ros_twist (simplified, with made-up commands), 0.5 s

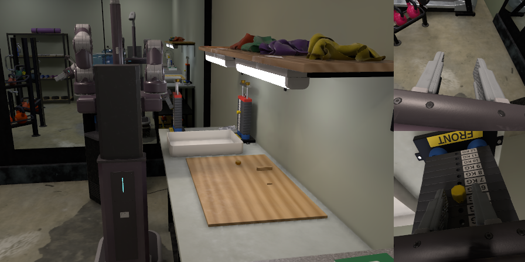R 485 -305 194, -1 -42 -91, 100 0 -2, 38. L 461 422 401, 23 85 -48, 96 -27 -2, 46. Base. Camera -1913 -141 662, 96 -14 -26, -14 -99 0

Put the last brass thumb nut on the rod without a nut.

right_twist: {linear: {x: 0.000, y: 0.089, z: 0.030}, angular: {x: 0.00, y: 0.00, z: 0.00}}
right_gripper: {position: 0.053}
left_twist: {linear: {x: 0.000, y: 0.001, z: 0.000}, angular: {x: 0.00, y: 0.00, z: 0.00}}
left_gripper: {position: 0.046}
cmd_vel: {linear: {x: 0.000, y: 0.000}, angular: {z: 0.000}}
